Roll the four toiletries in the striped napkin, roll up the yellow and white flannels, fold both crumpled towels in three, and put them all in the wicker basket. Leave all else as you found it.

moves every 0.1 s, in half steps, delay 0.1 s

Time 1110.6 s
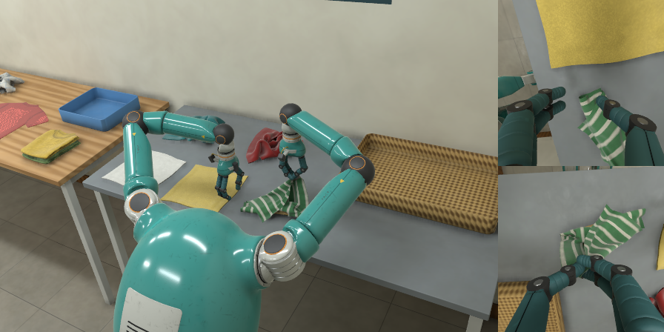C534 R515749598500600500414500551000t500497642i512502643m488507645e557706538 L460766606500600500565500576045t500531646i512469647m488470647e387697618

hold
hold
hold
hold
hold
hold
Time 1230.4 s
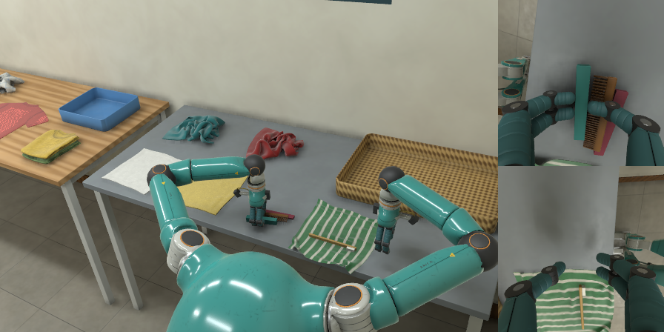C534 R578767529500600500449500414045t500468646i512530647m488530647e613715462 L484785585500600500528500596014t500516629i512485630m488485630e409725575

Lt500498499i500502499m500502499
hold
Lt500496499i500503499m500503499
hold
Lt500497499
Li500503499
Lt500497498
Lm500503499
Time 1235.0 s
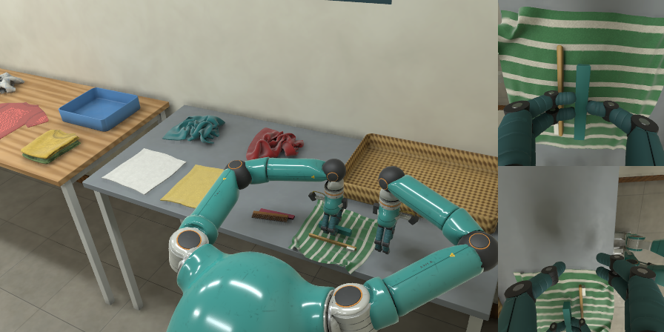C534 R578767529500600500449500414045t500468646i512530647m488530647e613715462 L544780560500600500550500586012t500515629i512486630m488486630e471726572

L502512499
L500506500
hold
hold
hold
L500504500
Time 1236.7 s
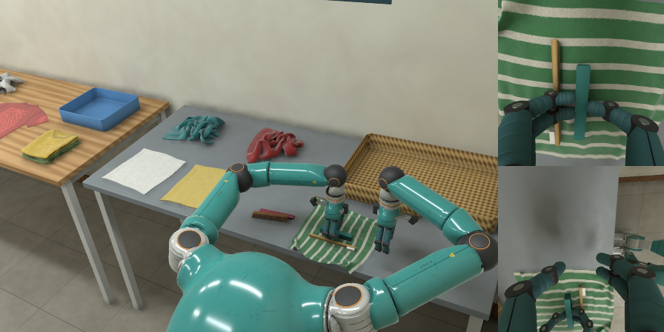C534 R578767529500600500449500414045t500468646i512530647m488530647e613715462 L545784559499600499550501586012t500515629i512486630m488486630e471728572

L501498497498500501500t500499500i500501500m500501500
L500498500498500501500t500501500i500499500m500499500
L500498500498500501500t500502500i500498500m500498500
L499498498496500502500t500500499i500500499m500500499
L499498498495500503500t500501500i500499500m500499500
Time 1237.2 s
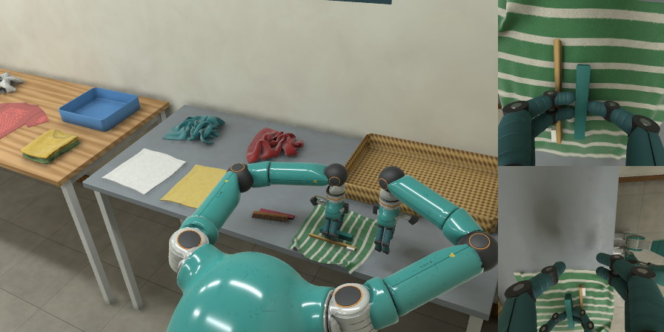C534 R578767529500600500449500414045t500468646i512530647m488530647e613715462 L544784559498600497550504586015t500517629i512485630m488485630e471728572

L499496498493500504500t500503500i500496500m500496500
L497496495491500505500t500508501i500493500m500493500
L497496495489500506500t500504500i500496500m500496500
L496496493491500505500t500505500i500495500m500495500
L495496491t500502500
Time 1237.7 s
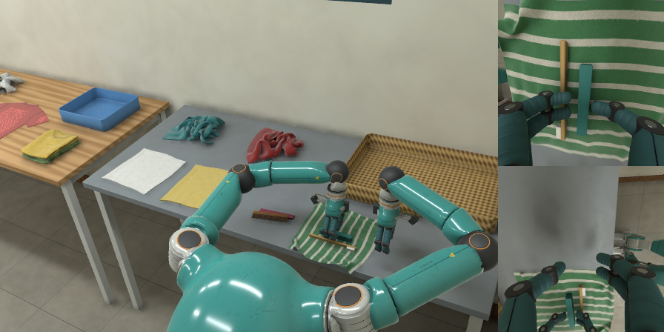C534 R578767529500600500449500414045t500468646i512530647m488530647e613715462 L544783558494599489550512586026t500522629i512479630m488479630e473729571

L494498489498500501500t500504500i500496500m500496500
L495498491498500501500
L495498491i500498500m500498500
L494498489i500498500m500498500
L494500489m500499500
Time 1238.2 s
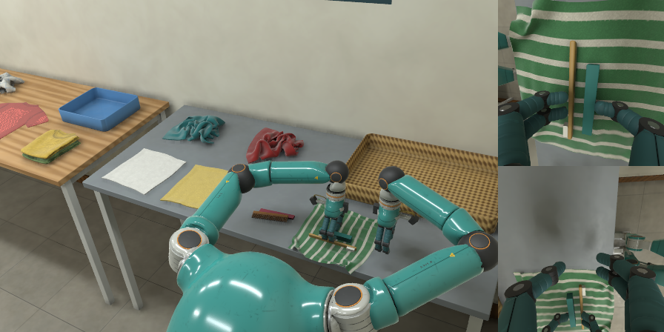C534 R578767529500600500449500414045t500468646i512530647m488530647e613715462 L542782555493599488550514586034t500526629i512475630m488475630e472729572

L495500491m500499500
L493500492
L493500492
L497500495498500501500t500501500
hold
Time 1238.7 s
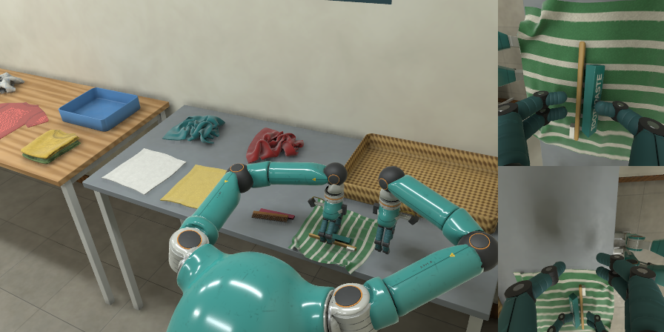C534 R578767529500600500449500414045t500468646i512530647m488530647e613715462 L541782553493599488550514586035t500527629i512474630m488474631e471729572

hold
Lt500500501
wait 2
L500494500502500499500
L499488498505500497500t500501500i500499500m500499500
L496482502507500496500
L489480506507500496500m500498500
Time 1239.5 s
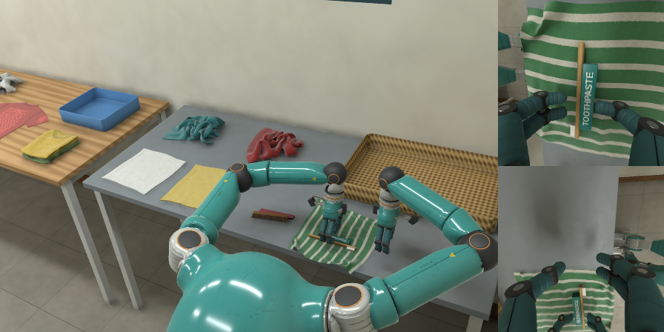C534 R578767529500600500449500414045t500468646i512530647m488530647e613715462 L541780553494599490550512586036t500527630i512474630m488474631e470727572

L474478519507498496500t500501500i500499500m500499500
L457478530509494495500i500499500m500499500
L446480538509492495500
L440484544509492495500t500501500i500499500m500499500
L434490547510492497500
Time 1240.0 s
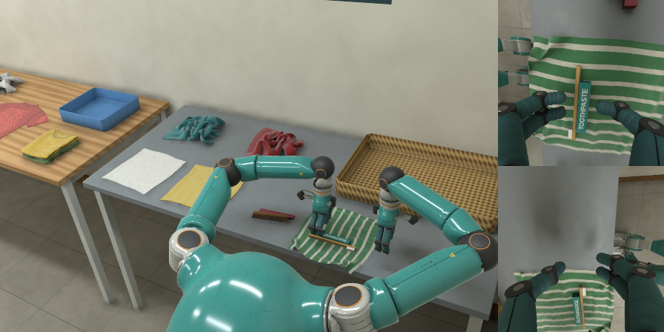C534 R578767529500600500449500414045t500468646i512530647m488530647e613715462 L531775560499600497546503589039t500528630i512473630m488473631e456723577

L431492549508492498500
L427496551508490498500e421488509
L424500553510490497500t500501500i500499500m500499500e412488505
L424502553510492497500
L423502555510492497500
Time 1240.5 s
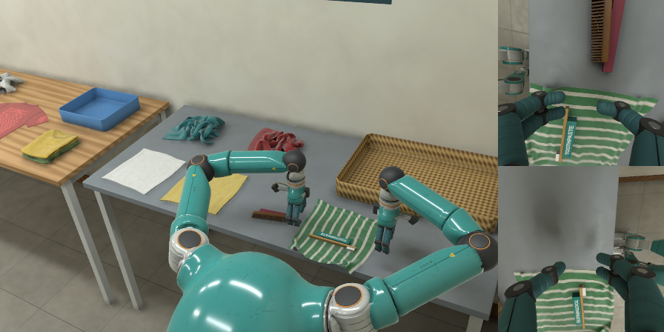C534 R578767529500600500449500414045t500468646i512530647m488530647e613715462 L512773574502600506539493592041t500529630i512472631m488472631e434721579

L425502554510490497500
L427506551507490496500
L441516539505494497500
L459524529
L476526518
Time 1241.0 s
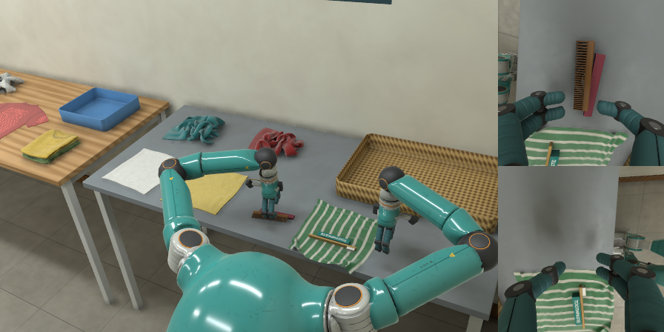C534 R578767529500600500449500414045t500468646i512530647m488530647e613715462 L494776587505599513532486594041t500530630i512471631m488471631e416722576

L485522510
L493512504
hold
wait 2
L500502500
L500508500498500501500
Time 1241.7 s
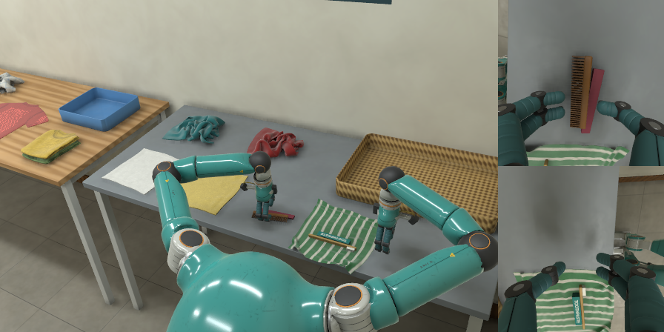C534 R578767529500600500449500414045t500468646i512530647m488530647e613715462 L491780589505599513532486594041t500530630i512471631m488471631e414723576

L501512502496500502500
L503512501496500502500t500499500i500501500m500501500
L502512499496500502500
L500512500496500502500
L500512500496502502500
